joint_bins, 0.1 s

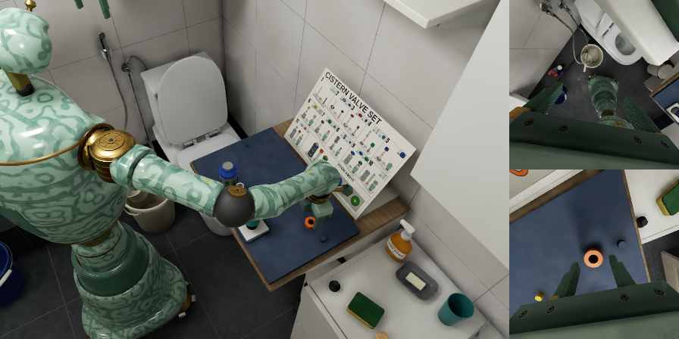R joints 89 90 -107 72 -107 83 -3, 319 -670 65, 0 0 -100, -65 -76 0, 54. L joints 135 38 -112 84 162 -122 83, 478 245 392, 0 0 -100, 0 -100 0, 110. Torso joints 420. Base. Camera -319 -826 1115, 53 30 -79, 50 -87 1

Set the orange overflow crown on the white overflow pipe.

128 128 128 128 128 128 128 124 128 128 128 128 128 128 128 255 128 128 128 128
